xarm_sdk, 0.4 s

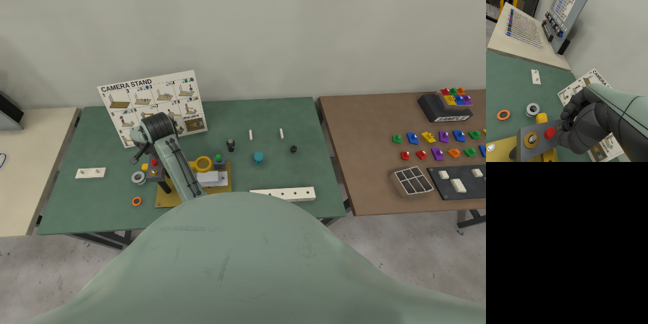R 547 305 241, 0 1 -100, 69 73 1, 29, tips 20 35 148, 30 78 150, 9 88 152, -13 49 80. Base. Camera 94 -2 942, 49 -3 -87, -6 -100 0
arm.set_servo_cartesian([547.1, 304.9, 241.2, 179.5, -0.1, 136.6])
arm.set_gripper_position(213)
arm.move_thumb(20.3, 34.8, 148.1)
arm.move_index(30.4, 77.7, 149.6)
arm.move_middle(9.4, 87.8, 152.4)
arm.move_ring(-13.5, 48.6, 79.9)
base.move(0.0, 0.0, 0.0)

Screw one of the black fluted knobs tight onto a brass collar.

arm.set_servo_cartesian([559.6, 304.8, 239.9, 179.9, -0.1, 135.7])
arm.set_gripper_position(160)
arm.move_thumb(19.6, 36.2, 147.7)
arm.move_index(30.5, 77.4, 149.4)
arm.move_middle(7.6, 75.4, 148.4)
arm.move_ring(-13.5, 48.6, 79.6)
base.move(0.2, 0.0, -0.2)
